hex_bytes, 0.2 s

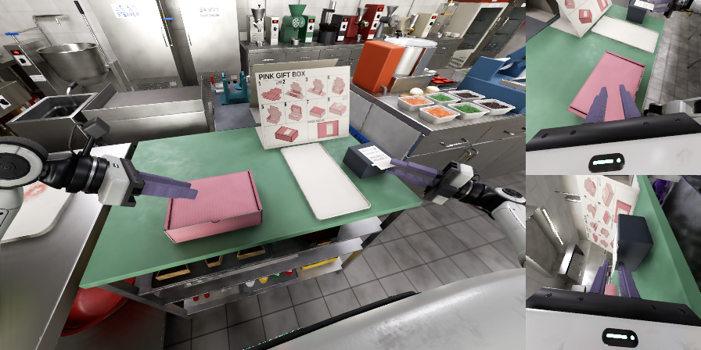R 434 400 431, -80 4 60, 2 100 -5, 24. L -187 340 278, 61 70 37, 67 -19 -72, 30. Base. Head -15 46. Camera 478, 0 72 70, 100 0 0

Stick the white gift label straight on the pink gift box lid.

800800800800800800D088967BC7FB94F73E58EFFF800800800800800
